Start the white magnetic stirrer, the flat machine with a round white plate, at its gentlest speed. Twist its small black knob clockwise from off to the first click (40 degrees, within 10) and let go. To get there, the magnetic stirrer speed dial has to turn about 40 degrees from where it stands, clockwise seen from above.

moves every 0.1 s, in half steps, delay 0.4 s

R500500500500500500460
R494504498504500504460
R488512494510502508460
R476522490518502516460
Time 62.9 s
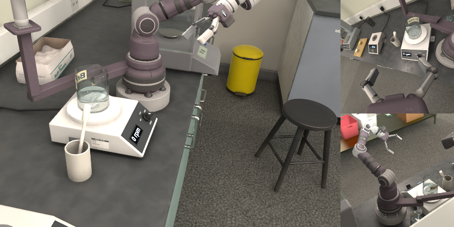C534 R517571433433563462473527592092e530555485

R468534486526502524460
R462544484532500528460
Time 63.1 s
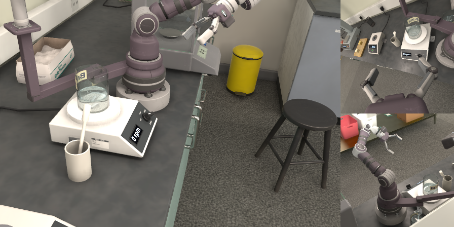C534 R517572433432563462473526593085e530555485

R458554482536498532466
R458562482540494530500
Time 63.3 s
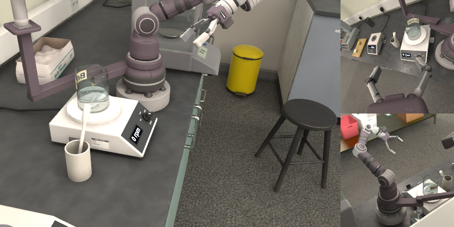C534 R516573433430562465473523594073e530556484

R460568482542488528500
R464576486544484524500
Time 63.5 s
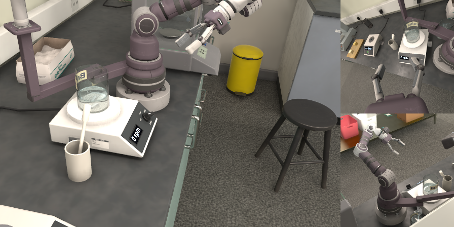C534 R513576432425560470472513595054e531556482

R468582490544480520500
R474588498546478514500
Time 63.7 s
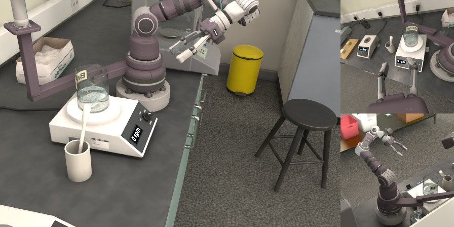C534 R510580430421556476471500596036e531556480

R480594504546476508500
R486598514546474502500
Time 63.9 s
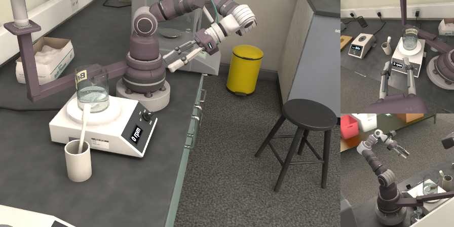C534 R506586429418553479468487594030e530555477

R490602524546474496500
R496598534544474492500
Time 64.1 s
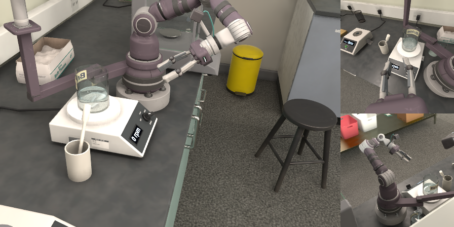C534 R504593428416551481464474590030e529554474

R500590540542478488500
R502574540534484488500
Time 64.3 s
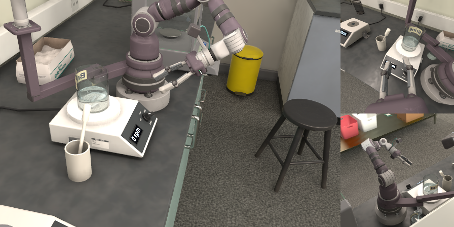C534 R502600429416552482459462583030e528554471

R502556536526488488500
R502536526518494492500
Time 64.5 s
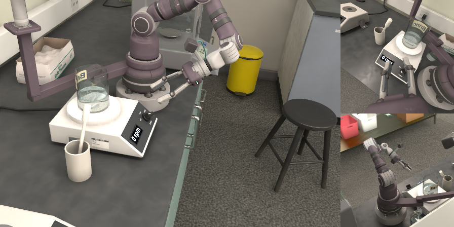C534 R502608431418555483453453575030e527553469

R502520514510496494500
hold
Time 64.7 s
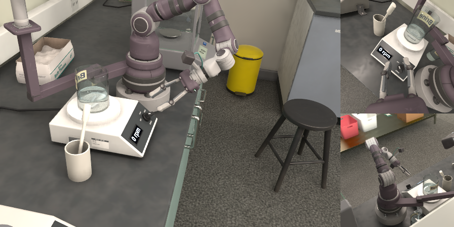C534 R502615434421559485448447567030e526553467

hold
hold
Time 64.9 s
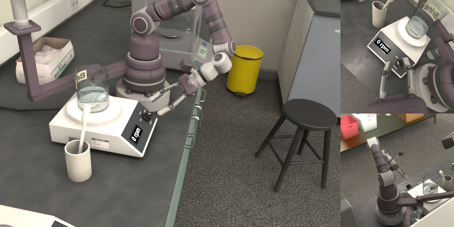C534 R502618437423562486445445563030e525553466

hold
R492512502
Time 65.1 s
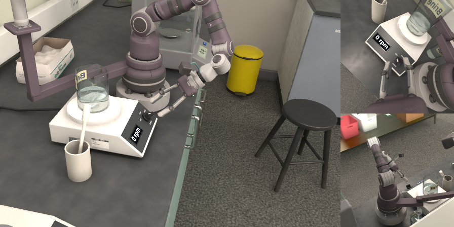C534 R502619437423563487444444561030e525553466

R486522506
R480532508
R478534510
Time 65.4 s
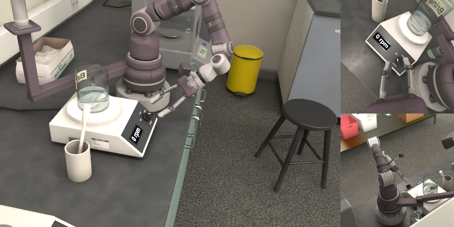C534 R502619437424563487444445561030e525553466

R482528508500498500500
R486520506
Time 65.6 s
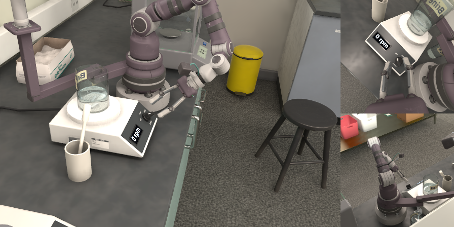C534 R501621438424563487444445561030e525553466

R492512504
hold
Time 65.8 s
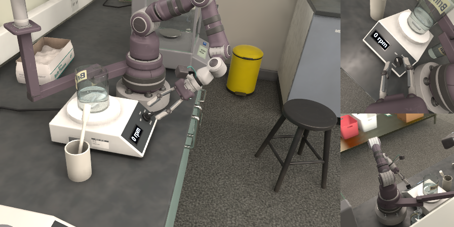C534 R500623438423563487444445561030e525554464

hold
R500500500500500500470
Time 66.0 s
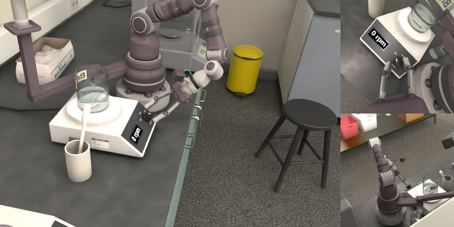C534 R498625439424563486443444561030e525555464

hold
hold
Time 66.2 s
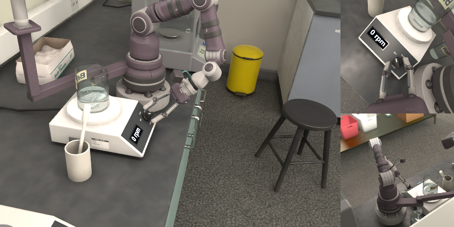C534 R498626439424563486443444561030e526555464

hold
hold
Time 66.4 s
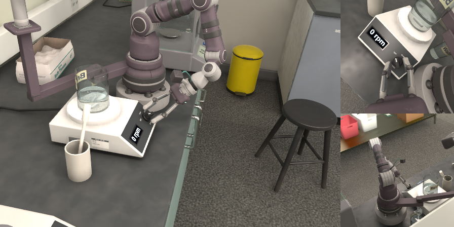C534 R498626439424563486443444561030e526555464

hold
hold
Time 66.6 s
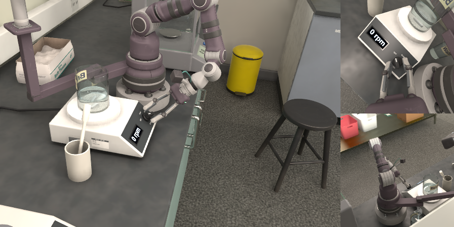C534 R498626439424563486443444561019e526555464

hold
R500500500500502500500
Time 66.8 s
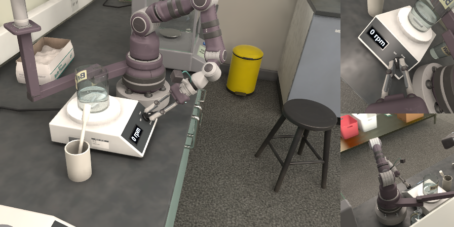C534 R498626439423563486443444561010e526555464

R500502500494508500500
R500502500488516502500
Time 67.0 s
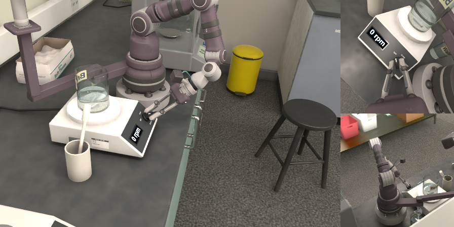C534 R498626439423563486443444561010e526555464

R500502498478526504500
R500502498472534504500
R500502498468540506500
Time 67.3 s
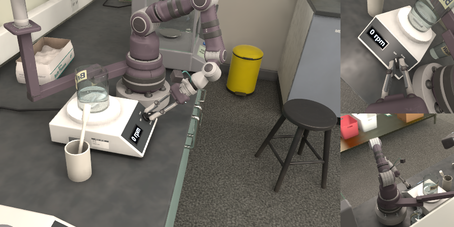C534 R498626439423562487445445563010e526555464

R500502498466542506500
R500502498466542506500
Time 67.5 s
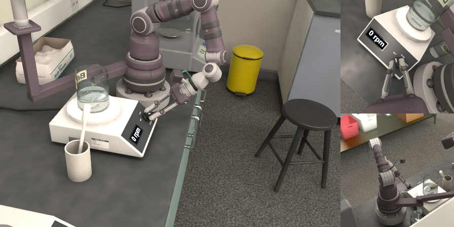C534 R498626439422561488448447567010e526556463

R500502498466542506500
R500502498466540504500
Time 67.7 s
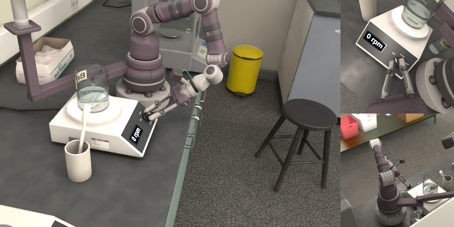C534 R498626439420559491456452576010e527558463

R500502498470536504500
R500502498474530504500
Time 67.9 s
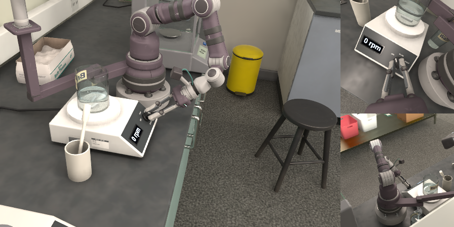C534 R498626439418557495466459584010e527560462

R500500498480522502500
R500500500488514502500
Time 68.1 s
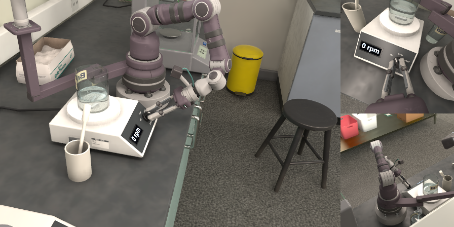C534 R498626439417556498476466591010e528561461

hold
hold
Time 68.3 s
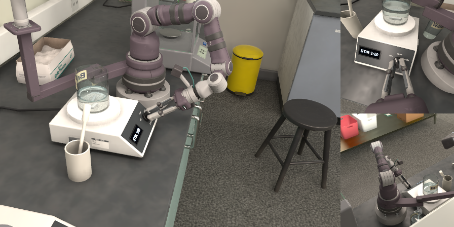C534 R498626439416555502484473595010e528563460

hold
hold
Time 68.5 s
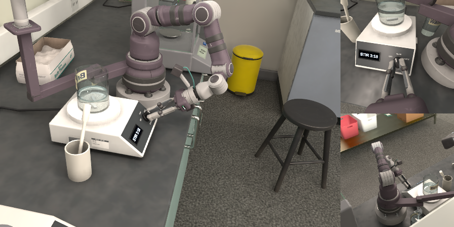C534 R498626439416554504489477597010e528564460

hold
R500500500500500500520
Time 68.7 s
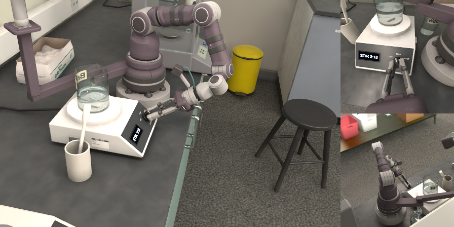C534 R498626439416554504490478597010e528564460

hold
hold
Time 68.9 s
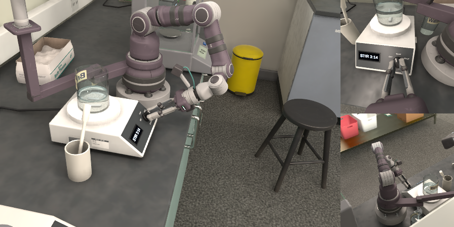C534 R498626439416554504490478597010e528564460

hold
hold
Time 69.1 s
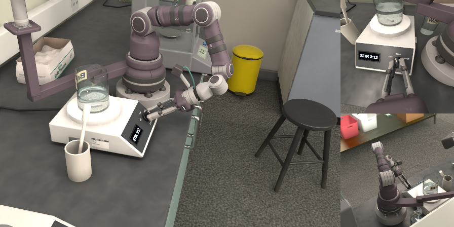C534 R498626439416554504490478597010e528564460

hold
R502498500
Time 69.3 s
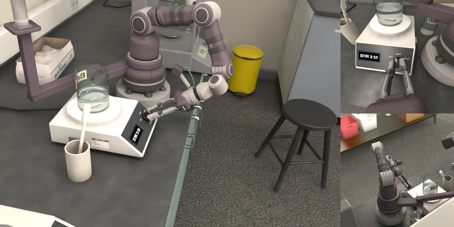C534 R498626439416554504490478597016e528564460

R506488498
R510474498
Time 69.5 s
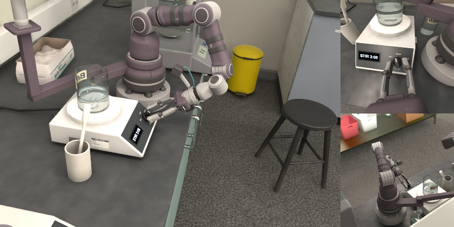C534 R498626439416554504490478597030e528564460

R512452496
R512436496
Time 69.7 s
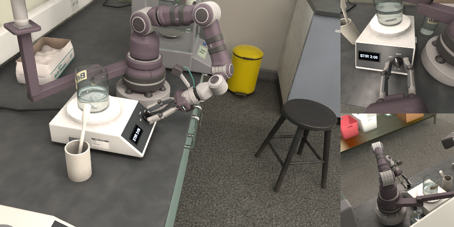C534 R498626439416554504490478597030e528564460

R512432496
R510436498
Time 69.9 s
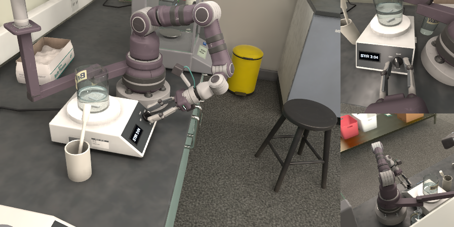C534 R499624438416554504490478597030e528563460

R506452500
R504466500
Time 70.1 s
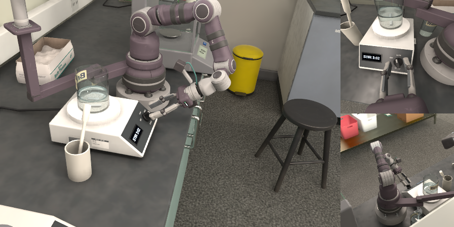C534 R500620438416554504490478597030e528561462

hold
hold
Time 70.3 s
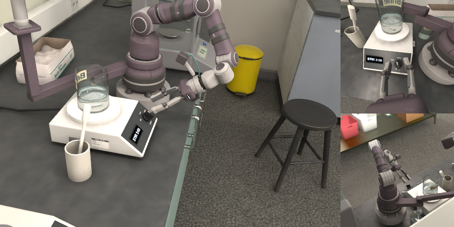C534 R501615438416554504490478597030e528558465

hold
hold
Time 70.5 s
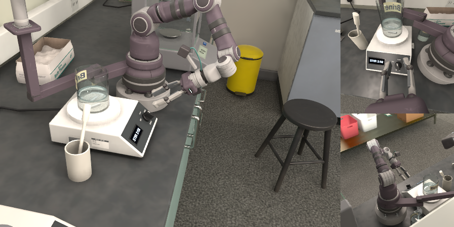C534 R501611438416554504490478597030e528557466

hold
hold
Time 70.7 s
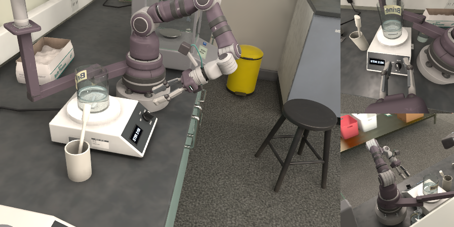C534 R501611438416554504490478597030e528557467

hold
hold
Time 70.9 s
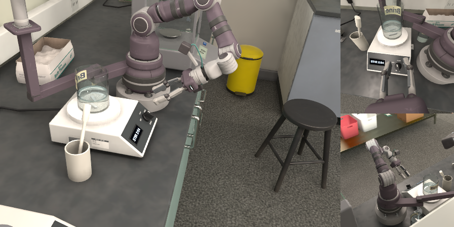C534 R501611438416554504490478597030e528557467

hold
hold
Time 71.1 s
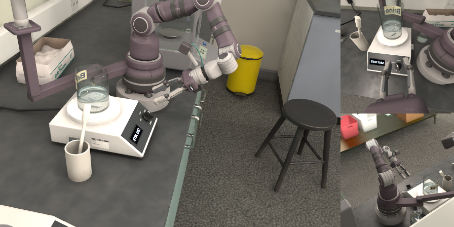C534 R501611438416554504490478597030e528557467

hold
hold
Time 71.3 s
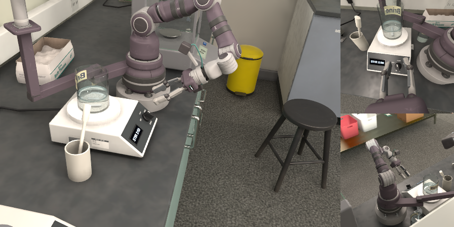C534 R501611438416554504490478597030e528557467

hold
hold
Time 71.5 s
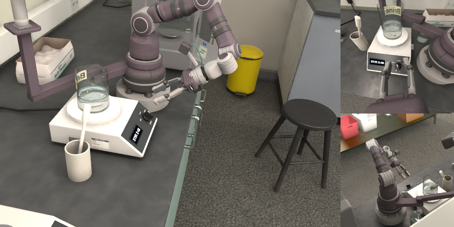C534 R501611438416554504490478597030e528557467

hold
hold
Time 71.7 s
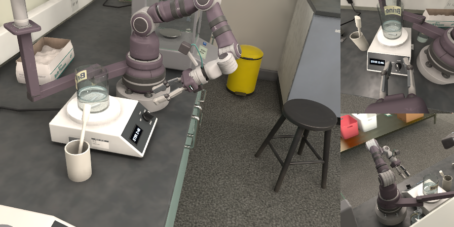C534 R501611438416554504490478597030e528557467

hold
hold
